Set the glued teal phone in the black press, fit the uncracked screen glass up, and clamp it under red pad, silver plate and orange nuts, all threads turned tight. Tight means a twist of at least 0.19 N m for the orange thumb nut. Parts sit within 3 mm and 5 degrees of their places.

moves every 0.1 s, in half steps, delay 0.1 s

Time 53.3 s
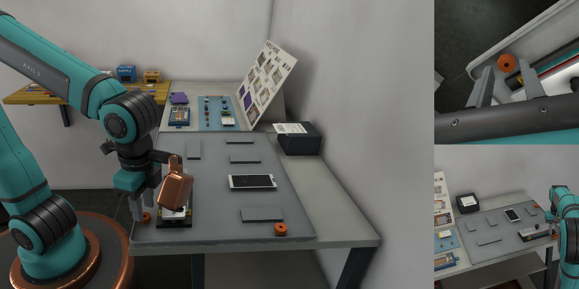C530 R462610367500600500530500596036

R499520502
hold
hold
hold
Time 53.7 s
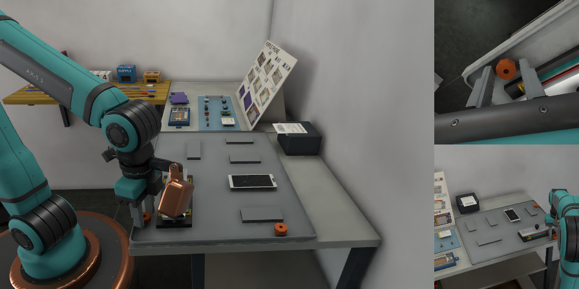C530 R462614367500600500530500596036

R498498499500500500492
hold
R498498499500500500492
hold
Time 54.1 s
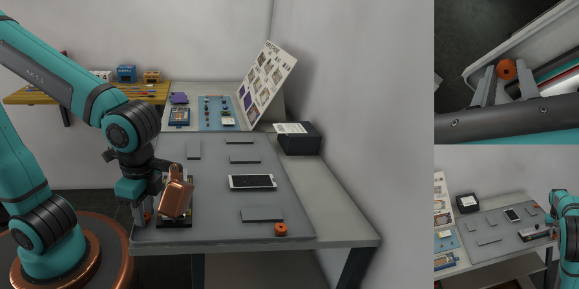C530 R462614367500600500530500596028

R497498500500500500492
hold
R499496502500500500492
R500482500
R503464500500498500500
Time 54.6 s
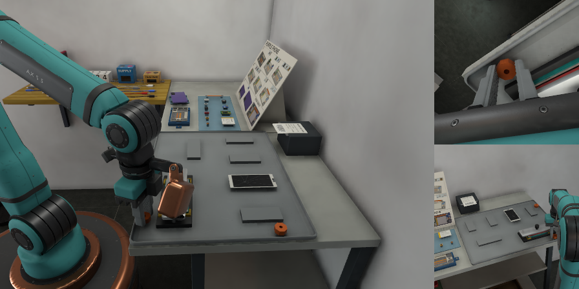C530 R462614367500600500530500596025

R514436499500488500500
R528420497500474500500
R542420496500462500500
R548434495500456500500
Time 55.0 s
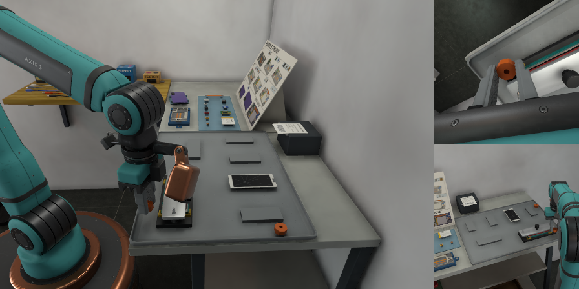C530 R464605367500600500523500597025

R551452495500454500500
R549466497501454498500
R545482496501456498500
R537492496501460498500
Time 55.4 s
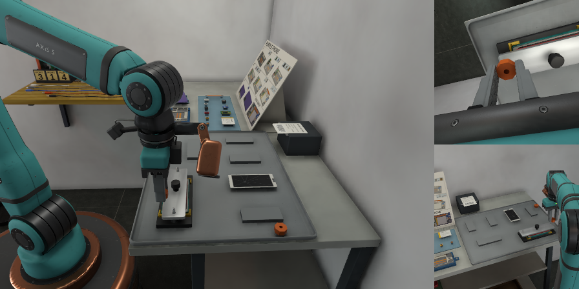C530 R474595366500600500493500600025

R524500496500470500500
R514504499500480500500
R504504501
hold
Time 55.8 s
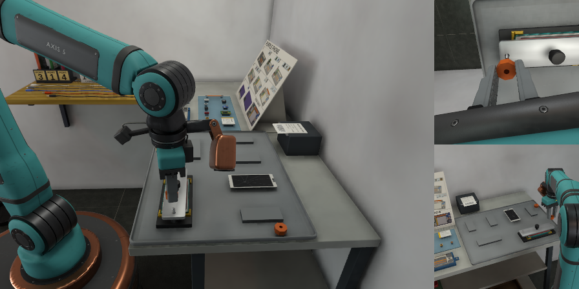C530 R479595365500600500475500597025

hold
hold
R500504500500498500500
R500512500500496500500
R500522500500490500500
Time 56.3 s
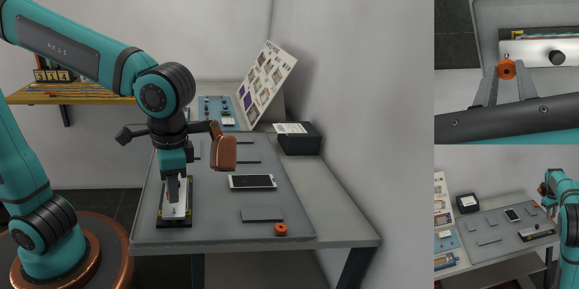C530 R479596366500600500474500597025

R497528500498486499500
R497524500498476499500
R497518500500466500500
R499510502500442500500
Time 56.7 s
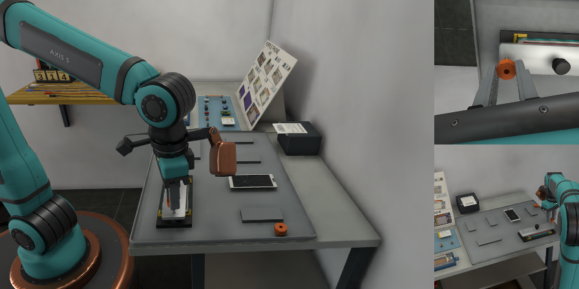C530 R479601366500600500464500593025

R499508502500422500500
R497504500501404498500
R497502500501398498500
R497502500500402500500
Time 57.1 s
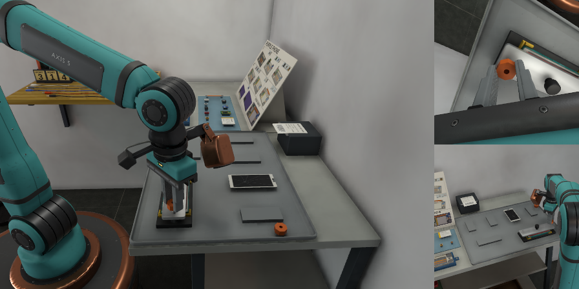C530 R479602366500600500425500566025

R499502502500410500500
R497506500500426500500
R497508500502444501500
R497510500500468500500
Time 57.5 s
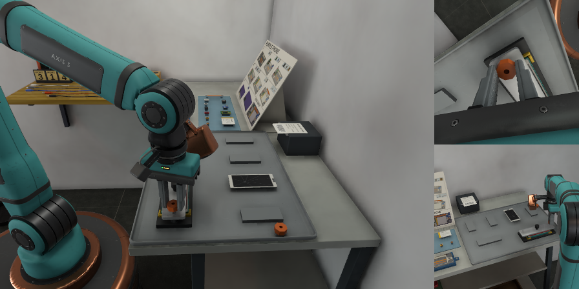C530 R479603366500600500402500520025

R499508502500486500500
R499506502500496500500
R497502500
hold
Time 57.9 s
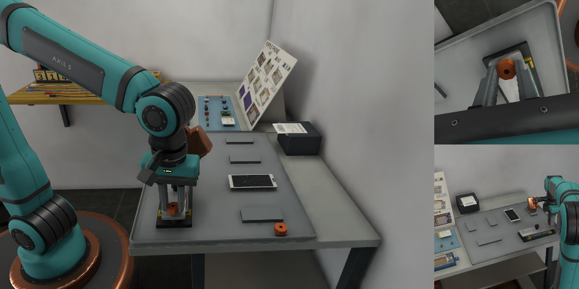C530 R479605366500600500400500509025

hold
R497502500500544500500
R499502502500588500500
R499502502500622500500
R499502502500630500500
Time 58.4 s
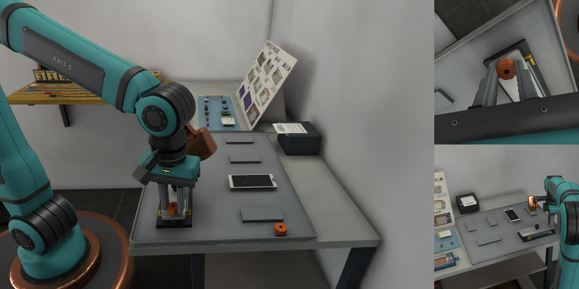C530 R479605366500600500405500530025

R497500500500630500500
R498500499500632500500
R498500499500630500500
R498500499500630500500
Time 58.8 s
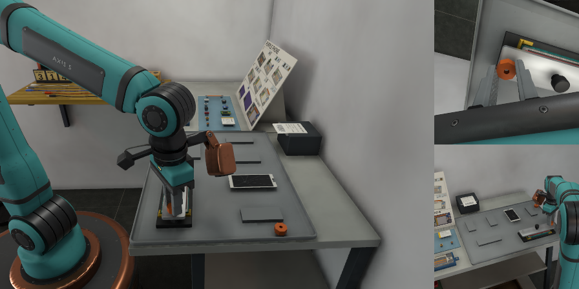C530 R479605366500600500445500583025

R498500499500630500500
R498500499500632500500
R498500499500632500500
R498500499500630500500
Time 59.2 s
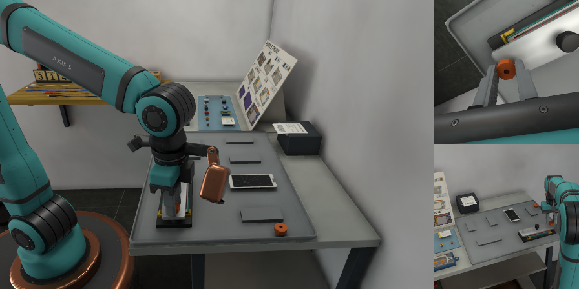C530 R479605366500600500520500598025

R498500499500630500500
R498500499500630500500
R498500499500632500500
R498500499500630500500
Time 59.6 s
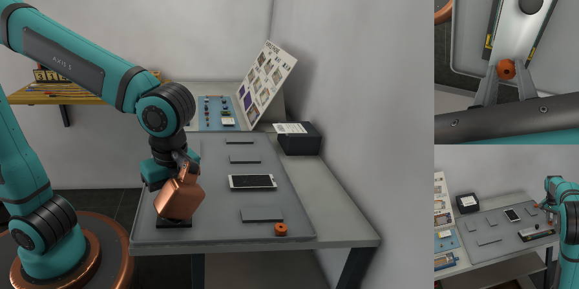C530 R479605365500600500583500555025

R497500500500630500500
R497500500500630500500
R497500500500632500500
R497500500500632500500
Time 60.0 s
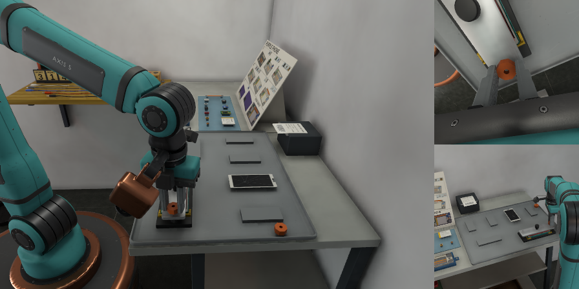C530 R479605365500600500598500480025

R497500500500630500500
R497500500500630500500
R497500500500630500500
R497500500500624500500
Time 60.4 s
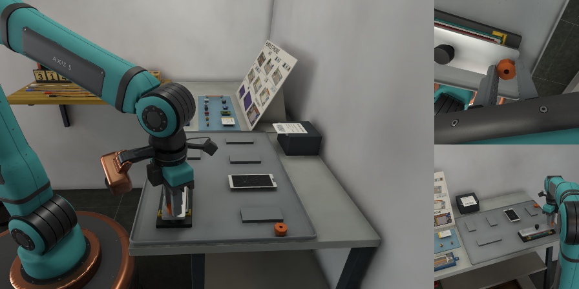C530 R479605366500600500555500417025

R497500500500586500500
R497498500500544500500
hold
hold
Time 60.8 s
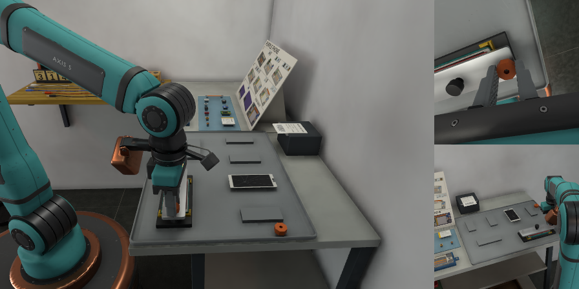C530 R479605366500600500492500400025

hold
R498500499500486500510
R500500500500468500509
R500500500500430500500
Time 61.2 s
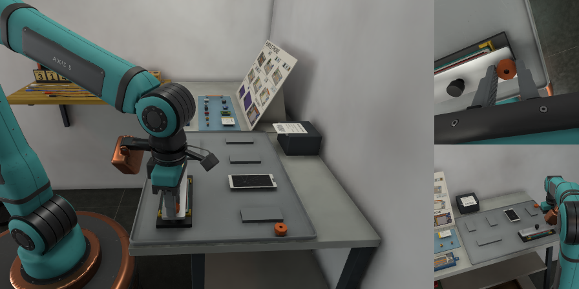C530 R479605366500600500492500400035

R502498501500396500500
R499498502500372500500
R499498502500366500500
R497498500500364500500
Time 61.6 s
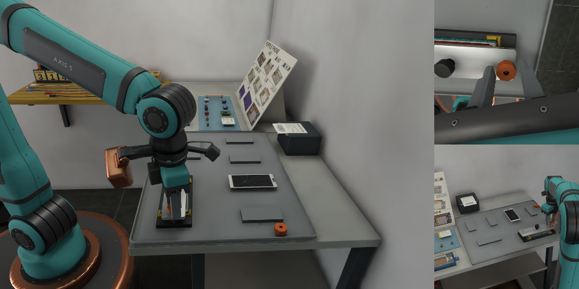C530 R479605365500600500535500406034

R497496500498364499500
R498498499498364499500
R499498502500364500500
R499498502500364500500
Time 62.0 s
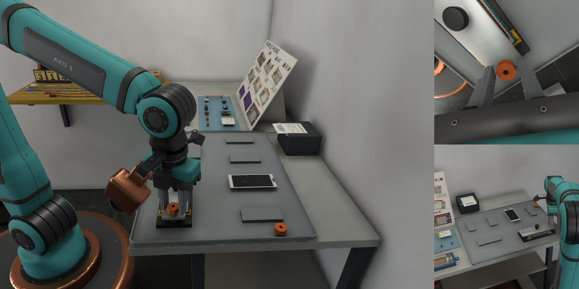C530 R479605365500600500593500462034

R499498502500364500500
R497496500501366498500
R497498500501366498500
R498498499501366498500
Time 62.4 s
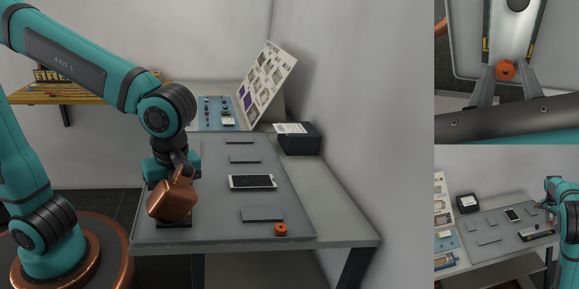C530 R479605366500600500590500543034

R498498499500364497500
R497498500498364499500
R497498500500364500500
R499498502500366500500
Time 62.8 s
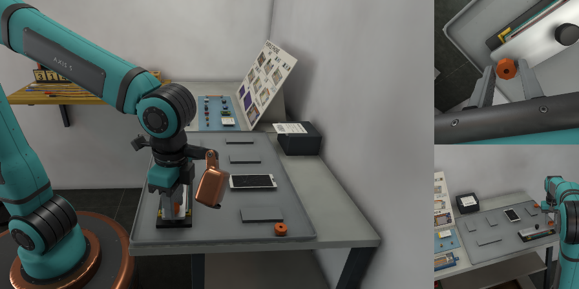C530 R479605365500600500520500598034

R500498500500366500500
R497498500501366498500
R497498500500364500500
R497498500500364500500
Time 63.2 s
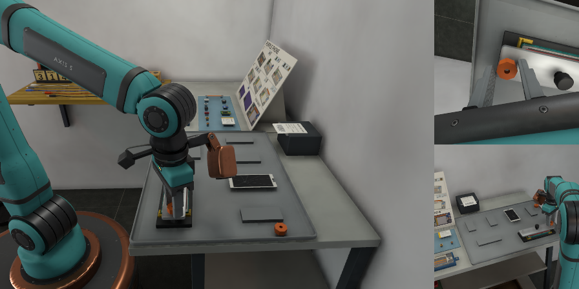C530 R479605366500600500442501581034

R500498500500364500500
R497498500502364501500
R497498500502364501500
R497498500500364500500
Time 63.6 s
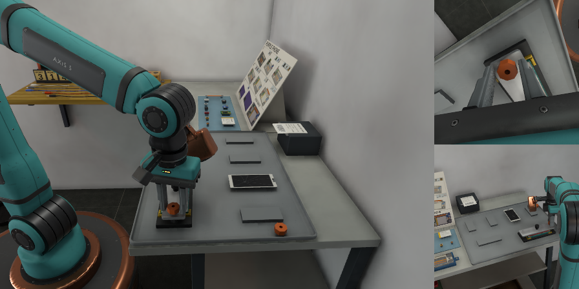C530 R479605365500600500402501522034

R500498500500372500500
R500498500500412500500
R499498502500456500500
hold
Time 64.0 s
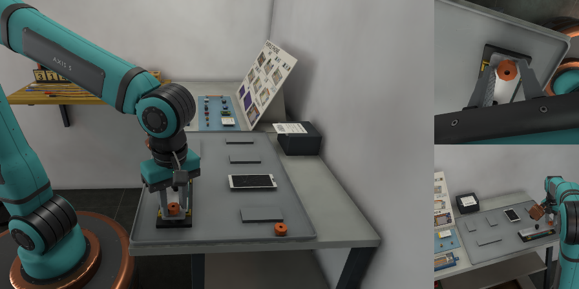C530 R479605365500600500417500445034

hold
hold
R498498499499500502492
hold
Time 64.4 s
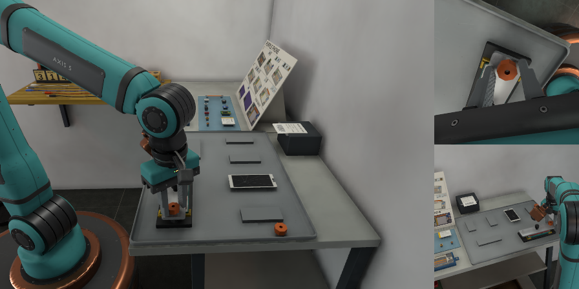C530 R479605366500600500423500436034

R500498500500500500492
hold
R499498502500508500492
R499498502500544500500
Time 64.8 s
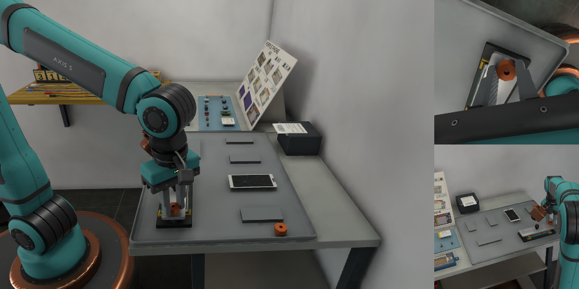C530 R479605365500600500423500436025

R499498502501586498500
R499498502501618498500
R499498502500628500500
R500498500500628500500
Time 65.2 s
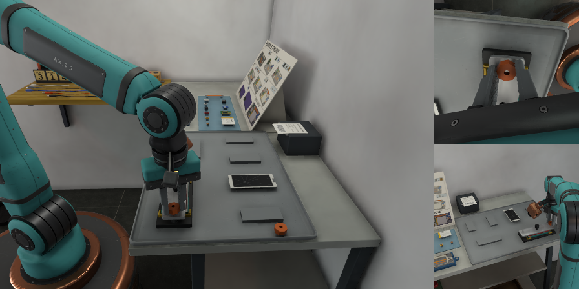C530 R479605365500600500404500472025

R500498500498630499500
R500498500498630499500
R502498501498630499500
R502498501498628499500
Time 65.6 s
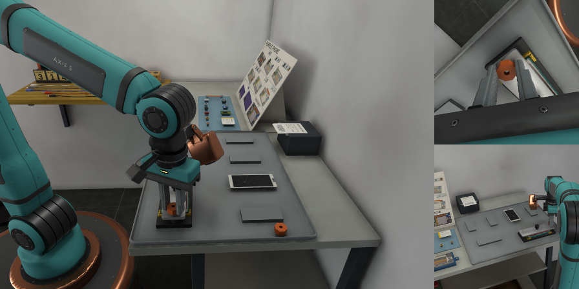C530 R479605365500600500412500548025

R502498501498628499500
R502498501498630499500
R500498500498630499500
R500498500500630500500
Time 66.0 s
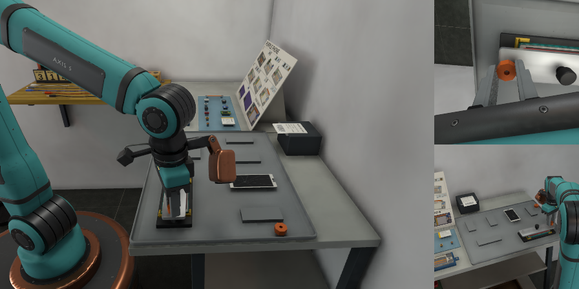C530 R479605365500600500462500593025

R500498500500628500500
R500498500500630500500
R500498500500630500500
R501498498500630500500
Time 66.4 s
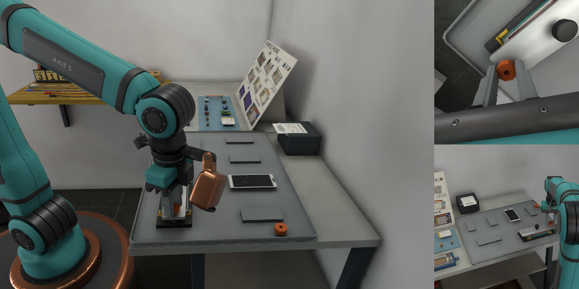C530 R479605366500600500548500588025

R501498498500630500500
R501498498500630500500
R501498498500630500500
R500498500500628500500
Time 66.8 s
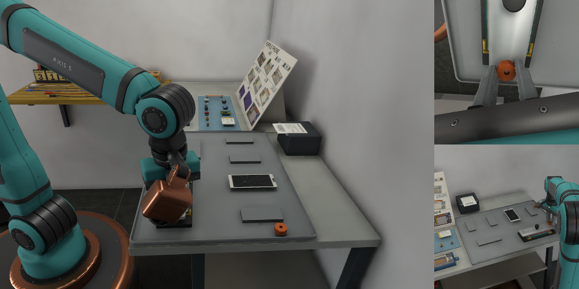C530 R479605366500600500596500528025

R498498499500628500500
R498498499500628500500
R498498499500630500500
R498498499500630500500
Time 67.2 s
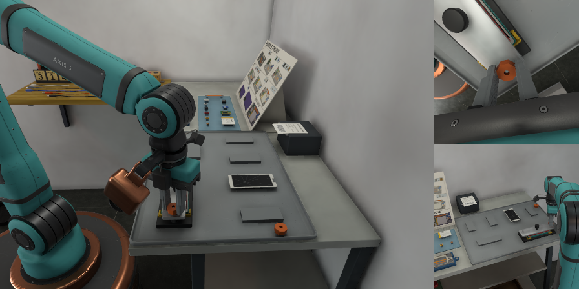C530 R479606366500600500592500461025

R498498499500630500500
R498498499500630500500
R498498499500622500500
R498498499500586500500
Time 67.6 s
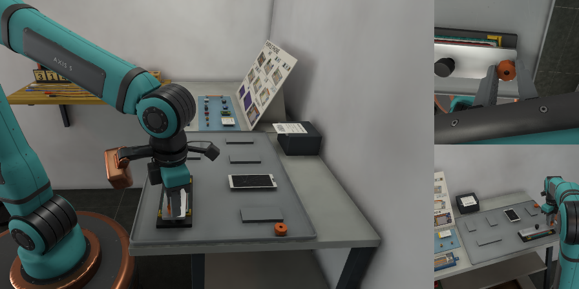C530 R479606366500600500537500407025

hold
hold
hold
hold
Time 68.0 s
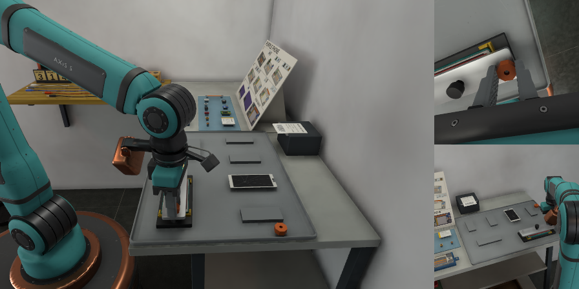C530 R479606366500600500490500400025

R497498500500486500510
R500498500500468500509
R500498500500430500500
R500498500500396500500
R497498500500372500500
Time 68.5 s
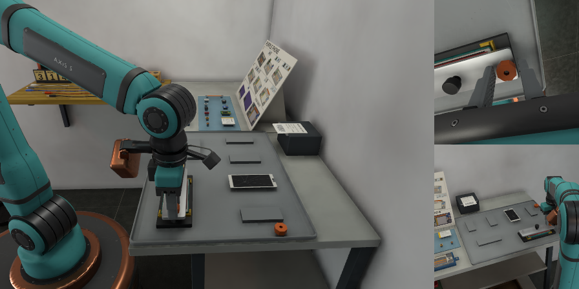C530 R479606365500600500508500400034

R497498500500366500500
R497498500500364500500
R499498502500364500500
R497496500500364500500
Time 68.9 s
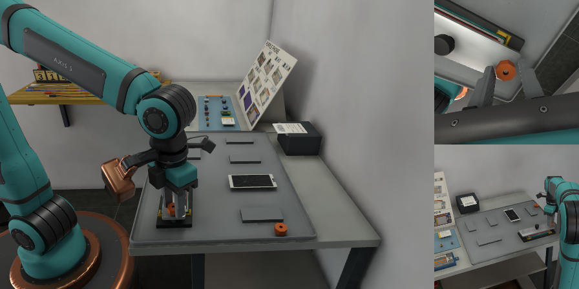C530 R479606365500600500576500435034

R497496500500366500500
R497498500498366499500
R499498502498364499500
R499498502500364500500
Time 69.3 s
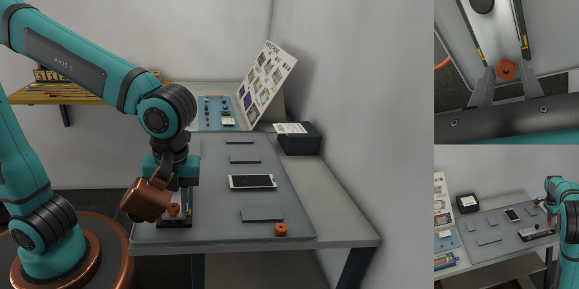C530 R479605365500600500599500512034

R497498500500364500500
R497498500501366498500
R497498500501366498500
R499498502501364498500
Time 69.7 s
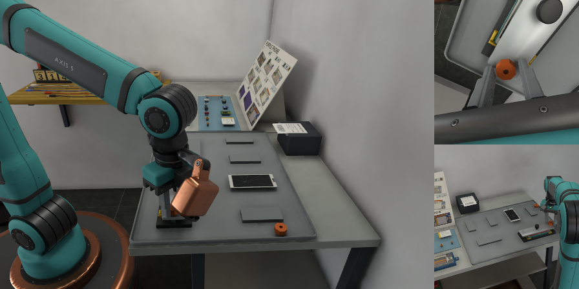C530 R479606365500600500558500581034

R500498500500364500500
R500498500500364500500
R497498500500366500500
R497498500500364500500
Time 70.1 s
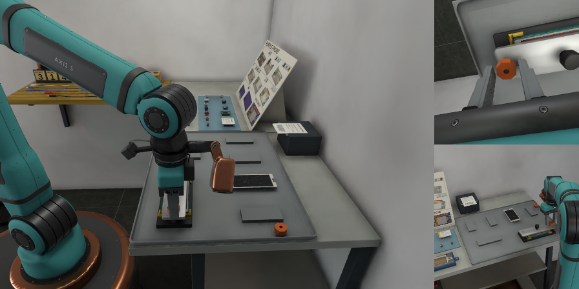C530 R479606366500600500489500599034

R497498500501364498500
R498498499500364500500
R497498500502366501500
R497498500500366500500
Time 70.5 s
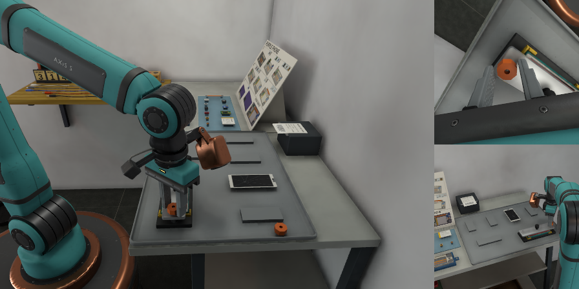C530 R479606365500600500414500551034

R499498502502364501500
R500498500500364500500
R500498500500372500500
R498498499500410500500
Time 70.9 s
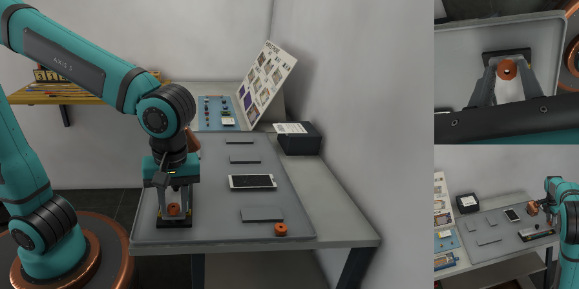C530 R479606366500600500404500471034

hold
hold
R499498502
hold
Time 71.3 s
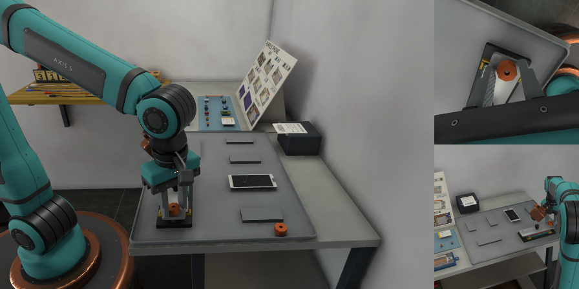C530 R479606365500600500423500436034

hold
hold
R497498500500500500492
hold
R499498502500500500492
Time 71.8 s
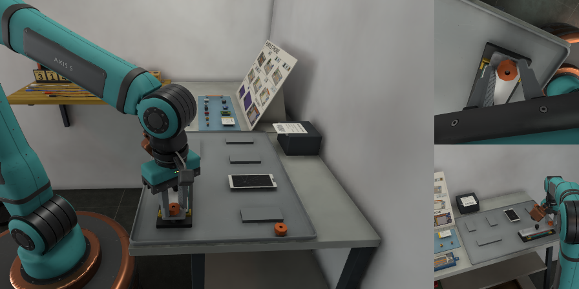C530 R479606365500600500423500437026

hold
R499498502500500500492
hold
R499498502500524500500
R499498502500564500500
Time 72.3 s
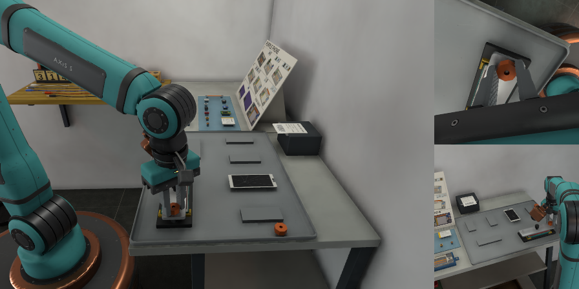C530 R479606365500600500423500437025

R499498502500604500500
R499498502500624500500
R499498502500630500500
R499498502500630500500
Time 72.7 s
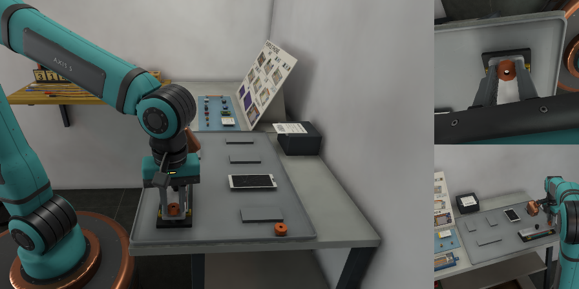C530 R479606365500600500402500481025

R499498502500630500500
R499498502500630500500
R500498503500630500500
R502498501500630500500
